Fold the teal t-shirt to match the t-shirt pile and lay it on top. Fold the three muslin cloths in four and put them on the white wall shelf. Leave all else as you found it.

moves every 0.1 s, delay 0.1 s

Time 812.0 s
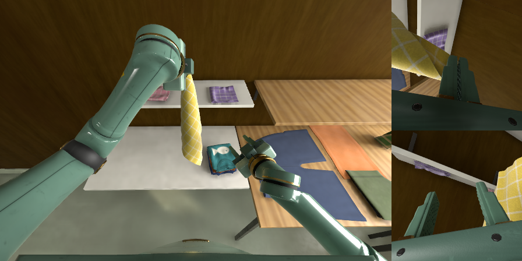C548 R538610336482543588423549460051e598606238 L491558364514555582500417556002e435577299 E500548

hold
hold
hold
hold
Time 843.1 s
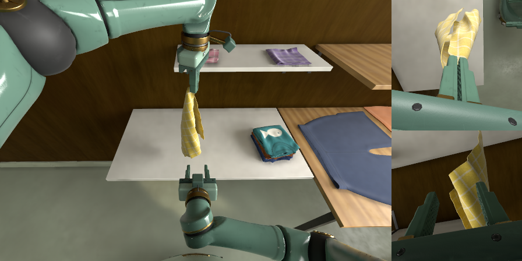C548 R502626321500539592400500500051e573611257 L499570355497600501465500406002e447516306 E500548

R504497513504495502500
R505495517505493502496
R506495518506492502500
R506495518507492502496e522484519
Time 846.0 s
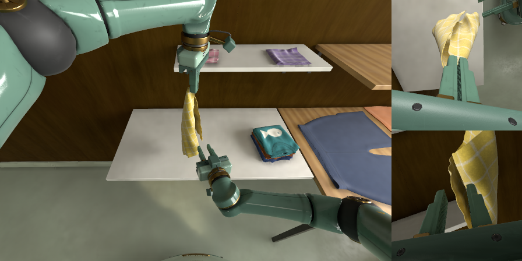C548 R508622341472516595404495472027e592597272 L499570355497600501465500406002e447516306 E500548

hold
hold
hold
hold
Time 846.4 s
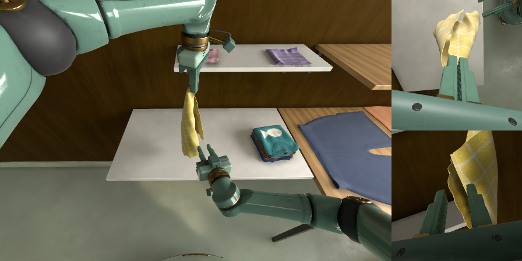C548 R508622341472516595404495472027e592597272 L499570355497600501465500406002e447516306 E500548

hold
hold
hold
hold
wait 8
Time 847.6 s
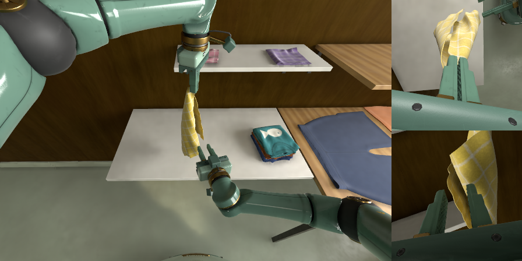C548 R508622341472516595404495472027e592597272 L499570355497600501465500406002e447516306 E500548

hold
hold
hold
hold
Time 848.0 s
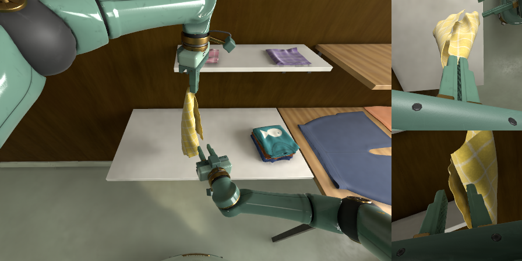C548 R508622341472516595404495472027e592597272 L499570355497600501465500406002e447516306 E500548

hold
hold
hold
hold
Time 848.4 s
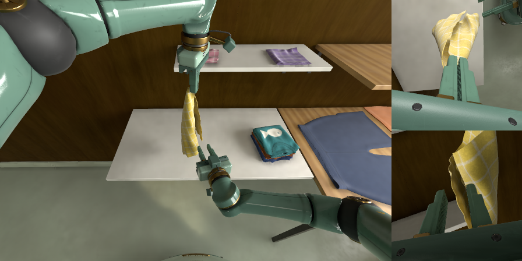C548 R508622341472516595404495472027e592597272 L499570355497600501465500406002e447516306 E500548

hold
hold
hold
hold
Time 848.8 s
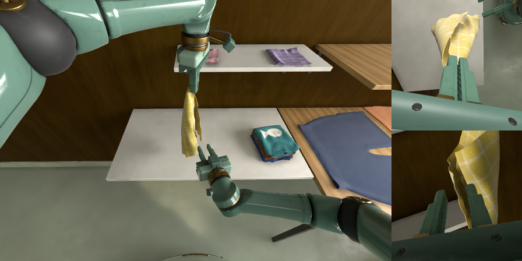C548 R508622341472516595404495472027e592597272 L499570355497600501465500406002e447516306 E500548

hold
hold
hold
hold
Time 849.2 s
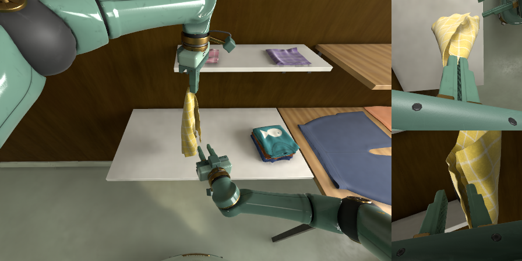C548 R508622341472516595404495472027e592597272 L499570355497600501465500406002e447516306 E500548

hold
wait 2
R500499503500500500503e500497505
R501499506500500500507
R501500510
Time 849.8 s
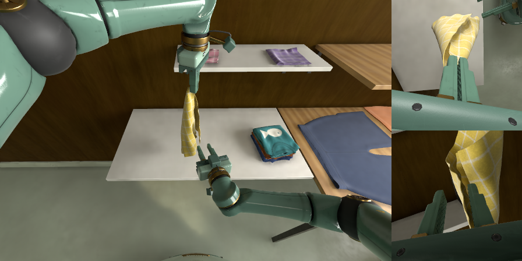C548 R508621342472516595404495472034e592596273 L499570355497600501465500406002e447516306 E500548

R501500512
R499500513
R498501514
R497502514
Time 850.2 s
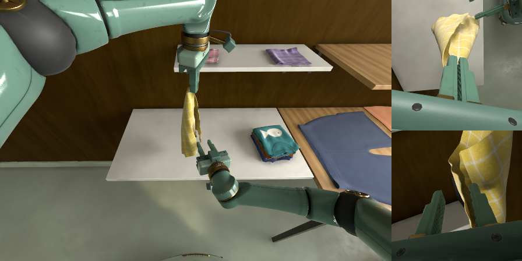C548 R507622348472516595404495472034e591595275 L499570355497600501465500406002e447516306 E500548

R497502512
R496501509
R497500507
R498500504
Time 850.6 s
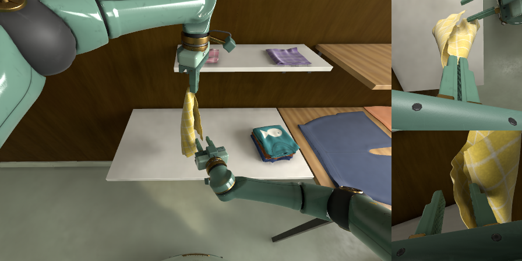C548 R506622352472516595404495472034e588595277 L499570355497600501465500406002e447516306 E500548

hold
hold
R500499499500500500488
hold
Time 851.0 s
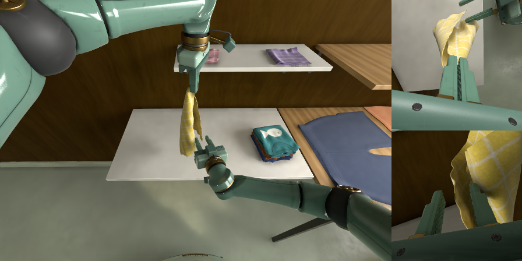C548 R506623353472516595404495472023e588595277 L499570355497600501465500406002e447516306 E500548

hold
hold
R500500500500500500489
hold
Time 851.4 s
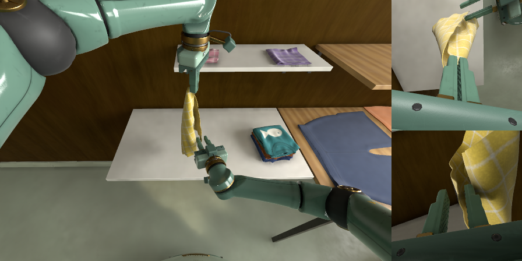C548 R506623353472516595404495472011e588595277 L499570355497600501465500406002e447516306 E500548

hold
R500499499500500500489
hold
hold
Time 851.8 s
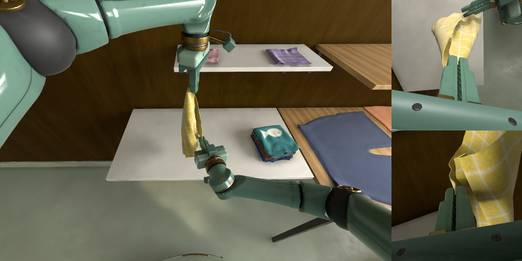C548 R506623353472516595404495472002e588595277 L499570355497600501465500406002e447516306 E500548

hold
hold
hold
hold
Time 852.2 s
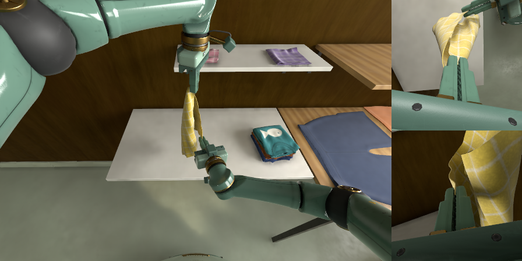C548 R506623352472516595404495472002e588595277 L499570355497600501465500406002e447516306 E500548

hold
hold
hold
hold
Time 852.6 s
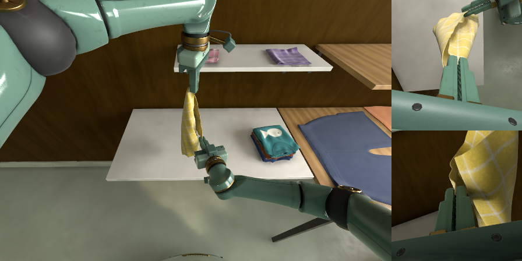C548 R506623353472516595404495472002e588595277 L499570355497600501465500406002e447516306 E500548

hold
hold
hold
hold
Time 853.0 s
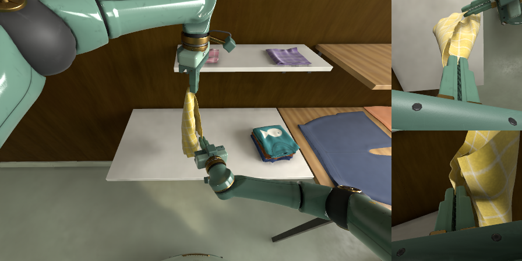C548 R506623353472516595404495472002e588595277 L499570355497600501465500406002e447516306 E500548

hold
hold
hold
hold
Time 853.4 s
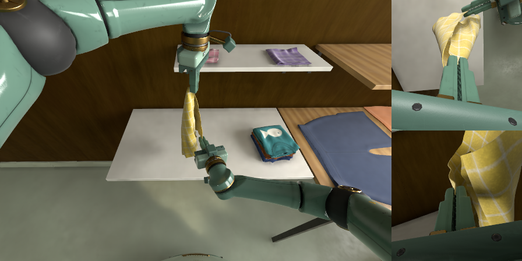C548 R506623353472516595404495472002e588595277 L499570355497600501465500406002e447516306 E500548

hold
hold
hold
hold
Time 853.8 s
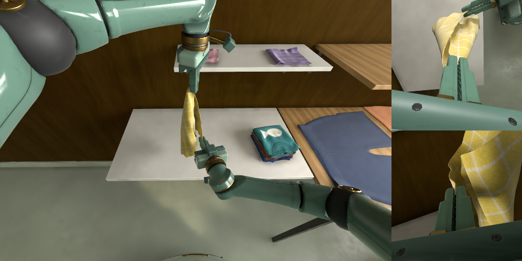C548 R506623353472516595404495472002e588595277 L499570355497600501465500406002e447516306 E500548

hold
hold
hold
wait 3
R501499500500499499500e503495504 L499499499500503500500
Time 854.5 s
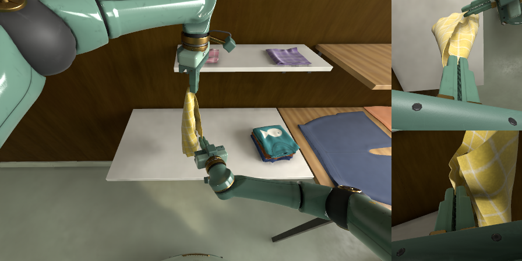C548 R506623353472516595404495472002e588595277 L499570355497600501465500406002e447516306 E500548

R503498499499498497500 L498499499500506500500
R506496499498497496500 L497499499500511501500
R507496499497496495500 L497500499500514501500
R508495499497495495500 L497500499500516500500
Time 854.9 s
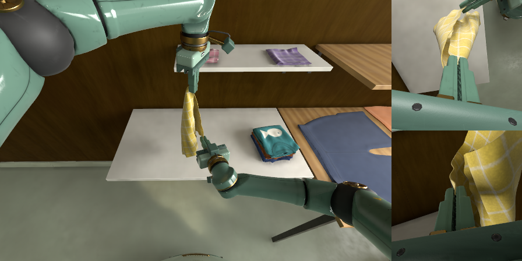C548 R508621352469520593405499468002e592591279 L499569355497600502452500412002e446517306 E500548

R508495498497495495500 L496499499500516500500
R507495498497495494500 L495499499500516500500
R507494498497495494500 L496500498500516501500
R507494498497495495500 L496500499500516501500
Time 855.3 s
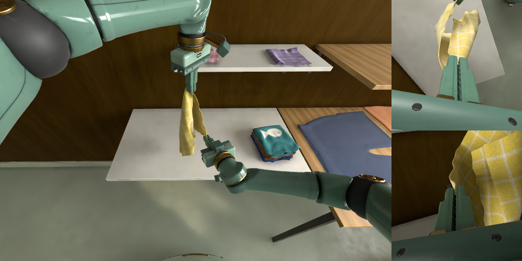C548 R511620352465526590407505463002e596587280 L497569355497600503436500424002e444518307 E500548

R507494498497496495500 L495499499500516501500
R507495497497496495500 L495499498500516500500
R507494497497495494500 L495500498500516500500
R507493497497495494500 L495500499500516500500
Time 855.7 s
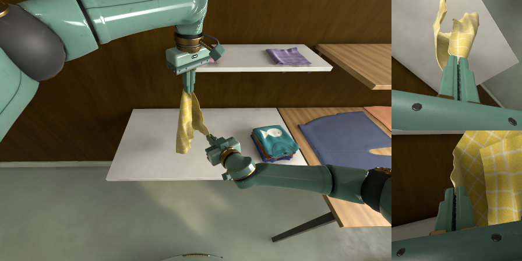C548 R514617351461533586411511456002e603580282 L495569355497600504418500443002e440519307 E500548

R506494497497495495500 L495500498500516500500
R506494497497495495500 L494499498500516501500
R506493497497495494500 L494499498500516501500
R506494497497495494500 L494500498500516500500
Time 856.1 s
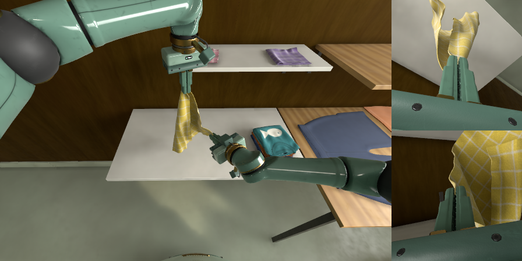C548 R517615350458540581415515449002e607573284 L493569354498600505407499463002e437521308 E500548

R506494497497495494500 L494500498500516500500
R506493496496495494500 L494500498501516501500
R506493495496494493500e507475507 L494500497501516501500
R506493495496494492500e506474507 L493500496501516501500
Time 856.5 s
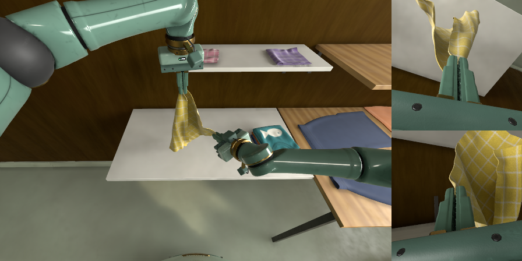C548 R519612348456548576421520442002e610565286 L490569353498600506401499486002e433523308 E500548

R506493496496493492500 L491501496501516501500
R505493496496493493500 L491502495501516501500
R505492495496494493500 L491502495501516501500
R505492494496494492500 L492502495501516501500
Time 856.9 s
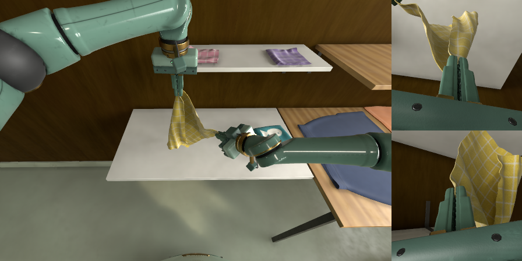C548 R522610346455556569429525434002e612556287 L487570352499600508400498509002e427525307 E500548

R505492494495494492500 L492502494501516501500
R505492494495494493500 L491502493501516502500e488510499
R505492494496493493500 L491502493501516502500
R505492494496493492500 L491503493500516501500
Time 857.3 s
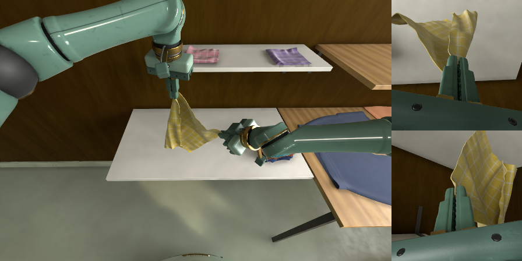C548 R524606344455565561439528426002e613546289 L483571349499599510405496532002e422529307 E500548

R505492494496494492500 L491503493500516501500
R504492493496494492500 L491503492501516501500
R504492493496493493500 L492503492501516501500
R504491494496493493500 L493503492501516501500
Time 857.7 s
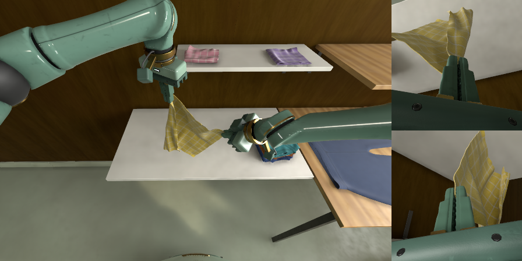C548 R525603341457572555447529420002e613539289 L480572347500599512414494550002e418531306 E500548

R504492494495494493500 L493504492501516501500
R503492493495494492500 L493504492501516501500
R503491493496493492500 L494504492502516500500
R503491493496493492500 L494505491502516500500
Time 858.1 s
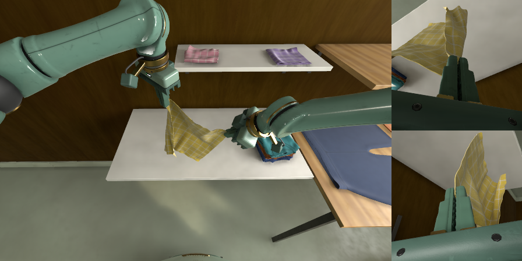C548 R527600338461580545460529413002e611527290 L477574343502599514430492571002e412535304 E500548

R503491493496493492500 L494506491502516500500
R503491493496493492500e489476502 L494507490502516501500
R503491493495493492500e490476501 L495507490502516501500
R503491492495494492500e491482501 L495508489501516500500
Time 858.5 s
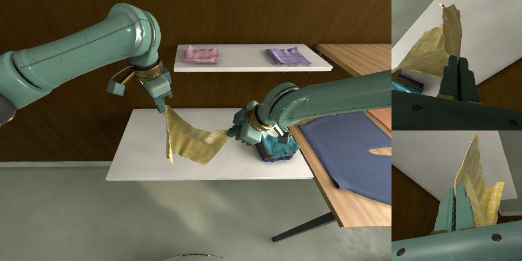C548 R529596336467587536472528408002e608518290 L474577339505599516448489585002e407540302 E500548

R503491492496494492500e491485501 L495508489501516500500
R503491492496493492500e493486500 L495509488502516500500
R503491492496493492500 L495510488502516500500e490518493
R503491492495493492500 L495510487502516500500e490518492
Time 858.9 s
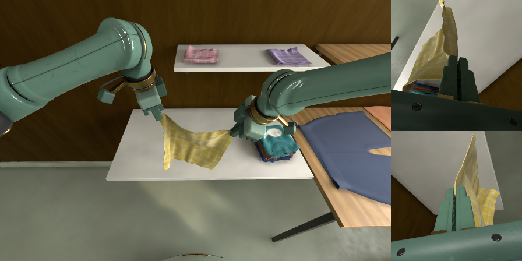C548 R530592332474592528484525404002e605512290 L472581335509598517469487594002e403547299 E500548

R503491492495493492500 L495510487502516501500e491516492
R502490492496493492500 L496511487502516501500
R502491491496494492500 L496511487501515500500
R502492493497495493500 L497508489501512500500
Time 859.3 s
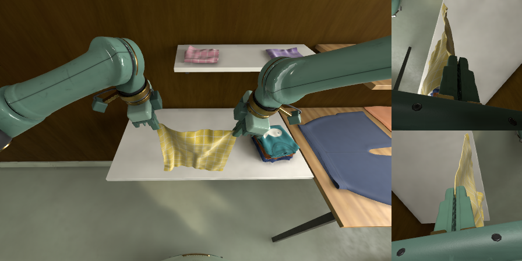C548 R531589329482596520496520402002e602507291 L470586330513598517491484598002e399553296 E500548

R501494495497496495500 L498506492501509500500
L499503496501505500500
R500499499 L500501498
R500500499
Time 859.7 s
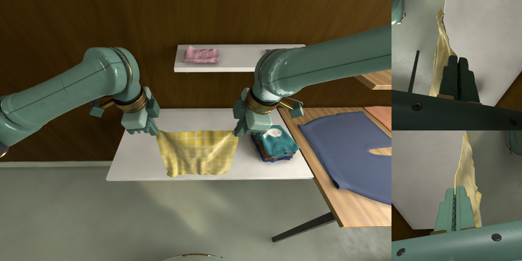C548 R531587328486598517500517401002e600506291 L470587328514597518499482598002e397556294 E500548

hold
hold
hold
hold
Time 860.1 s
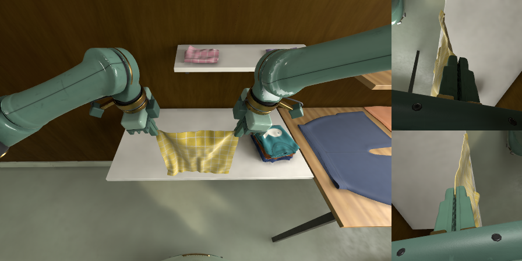C548 R531587328486598517500517401002e600506291 L470587328514597517499483598002e397556294 E500548

hold
hold
hold
hold
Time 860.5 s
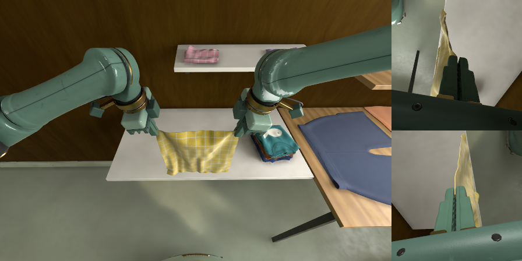C548 R531587328486598517500517401002e600506291 L470587328514597517499482598002e397555294 E500548

hold
hold
hold
hold
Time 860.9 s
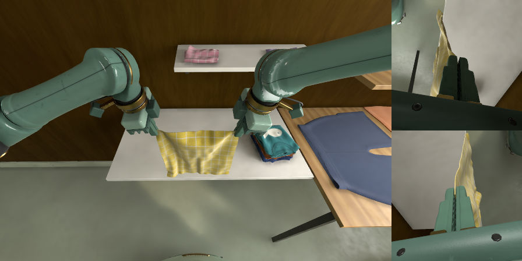C548 R531588328486598517500517401002e600506291 L470587328514597517499483598002e397555294 E500548

hold
hold
hold
hold
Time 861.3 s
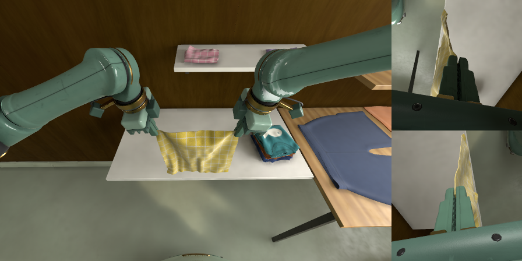C548 R531588328486598517500517401002e600506291 L470587328514597517499483598002e397556294 E500548

hold
hold
hold
hold
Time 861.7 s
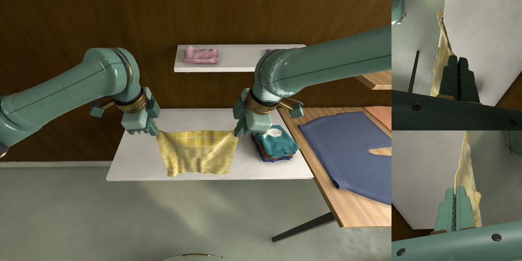C548 R531588328486598517500517401002e600506291 L470587328514597517499483598002e397556294 E500548

hold
hold
hold
hold
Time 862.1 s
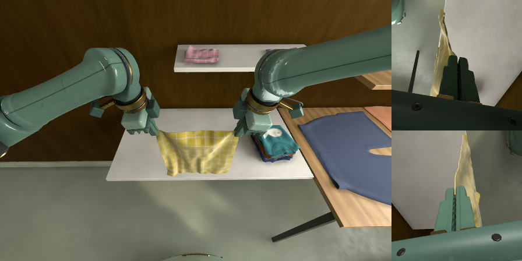C548 R531588328486598517500517401002e600506291 L470587328514597517499483598002e397556294 E500548

hold
hold
hold
R501500498 L499500498500501500500
R501501496 L499502497
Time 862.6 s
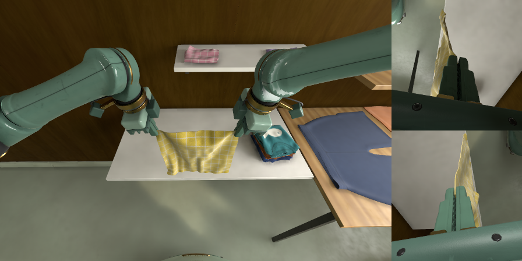C548 R531588328486598517500517401002e600506291 L470587328514597517499483598002e397556294 E500548

R502502494499500500500 L499503495499500500500
R502503493498500500500 L498503493498500500500
R503504492 L497503492498501500500
R502504492498500499500 L498504493498501500500
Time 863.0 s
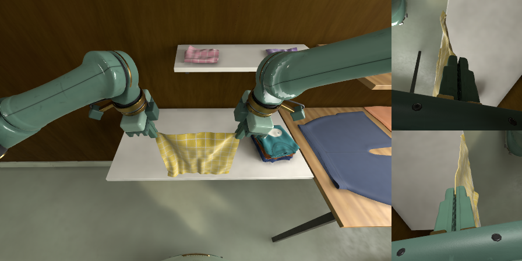C548 R532589325486598516500516401002e601506290 L469589325514598516500484599002e396556293 E500548

R502503493 L498503494
R501502495 L499502495499500500500
hold
hold
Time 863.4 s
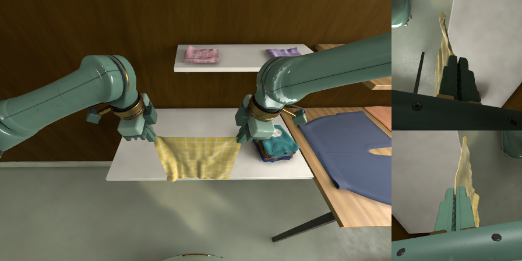C548 R533590323487598514500514401002e601506290 L468590323514598514500486599002e395557293 E500548

hold
hold
hold
R501502499 L500502500
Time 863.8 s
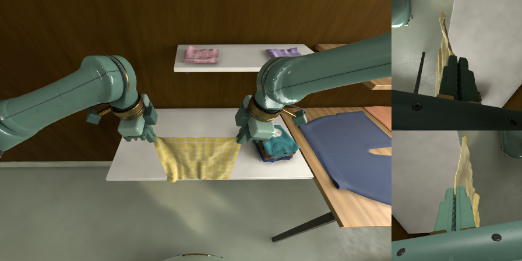C548 R533590323487598514500514401002e601506290 L469590323514598514500486599002e395556293 E500548

R501508499e506517502 L500508500e496495502
R500516500499500500500e509532505 L500516500e494495505
R500524501e509540506 L500523501e493502505
R500528501e508541507 L499527501499500500500e495509505
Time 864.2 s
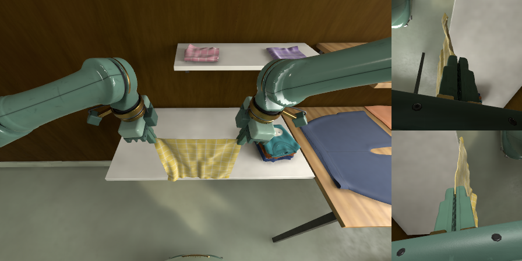C548 R533590322487598513500514401002e604512291 L469591322514598514500486599002e393552293 E500548

R500528499e507539507 L499527500e496512505
R500526499e506536506 L500525499e497514505
R500522499e505532505 L500522499e497514505
R500522500e505531505 L500522500e497514505
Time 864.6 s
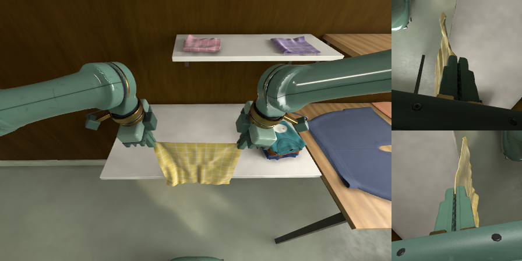C548 R533592319487598513500514401002e606516290 L468592319514598513500487599002e392547292 E500548

R500520500e505531505 L500521499e497512505
R500516499e505528504 L500515499e497508505
Re505521502 L500506499501500500500e498502504
Le498498502
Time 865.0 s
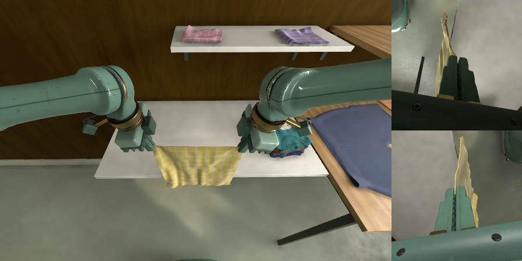C548 R533591316487598514500514401002e609520289 L468591316514598513500487599002e391542290 E500548

hold
hold
hold
hold
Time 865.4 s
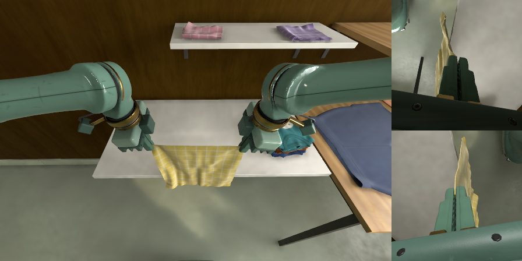C548 R533590315487598514500514401002e609520289 L468590315514598514500486599002e391540290 E500548

hold
hold
R500500502501500500500 L500500503501500500500
R500500506502499500500 L500500507
R500501512503499501500 L500501512503500500500
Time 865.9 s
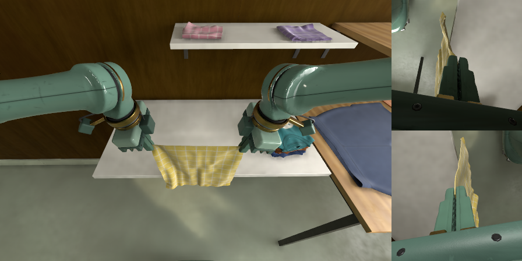C548 R533590316487598514500514401002e609520289 L468590316514598515500485599002e391541290 E500548

R500501515504500501500 L500501515504500500500
R500502516505500500500 L500502517504500500500
R500502516505500500500 L500502517504500500500
R500503516504500500500 L500503516505500500500
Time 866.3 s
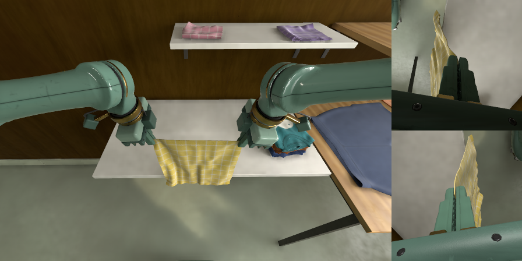C548 R533590322486597520501520402002e608522290 L468590323514597519500481598002e392542291 E500548

R500503516504500500500 L500503516505500500500
R500503516505500500500 L500503516504500500500
R500503515505500500500 L500503516504500500500
R500504515505500500500 L500504516505500500500
